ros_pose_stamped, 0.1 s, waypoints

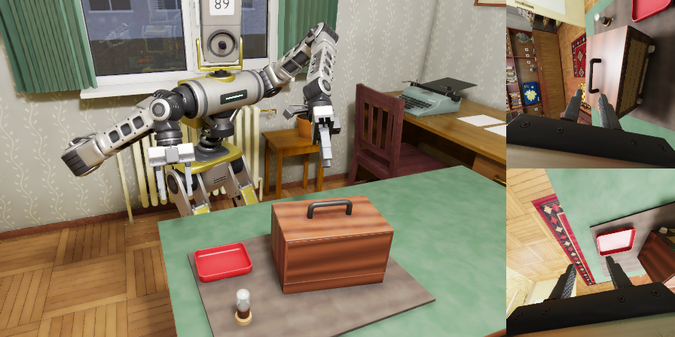R 338 -378 184, 38 -18 -91, 42 91 0, 55. L 576 -90 270, 61 -51 -60, -39 47 -79, 30. Base. Camera 1041 -753 641, -66 60 -45, 67 74 0
right_pose: {position: {x: 0.3377, y: -0.3783, z: 0.1839}, orientation: {x: 0.208, y: 0.954, z: -0.047, w: 0.211}}
right_gripper: {position: 0.0548}
left_pose: {position: {x: 0.5760, y: -0.0898, z: 0.2700}, orientation: {x: -0.332, y: 0.832, z: -0.391, w: 0.211}}
left_gripper: {position: 0.0300}
base: {forward: 0.0000, left: 0.0000, turn_left: 0.000}

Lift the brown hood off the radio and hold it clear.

right_pose: {position: {x: 0.3376, y: -0.3783, z: 0.1839}, orientation: {x: 0.207, y: 0.955, z: -0.047, w: 0.209}}
left_pose: {position: {x: 0.5922, y: -0.1123, z: 0.2438}, orientation: {x: -0.375, y: 0.779, z: -0.443, w: 0.237}}
base: {forward: 0.0000, left: 0.0000, turn_left: -0.001}
